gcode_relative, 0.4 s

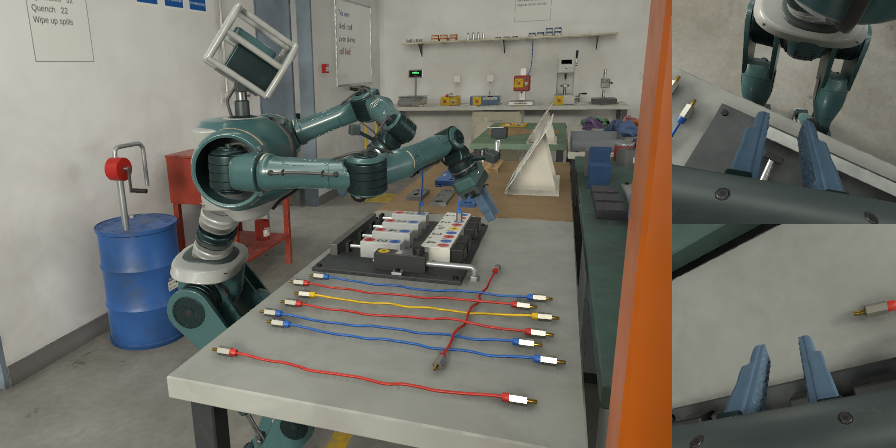R 652 -61 117, 52 -1 -85, -34 -92 -20, 28. L 287 -52 177, -69 -1 -73, 4 100 -4, 28. Base. Camera 400 -1465 469, -9 96 -26, 100 9 -3

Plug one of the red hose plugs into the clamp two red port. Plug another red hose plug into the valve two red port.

T1 G91 G1 X15.0 Y-26.0 Z-9.1 A-12.8 B-9.0 C14.4 S27.6
T2 G91 G1 X-24.7 Y-37.3 Z2.7 A1.8 B10.5 C1.9 S27.6
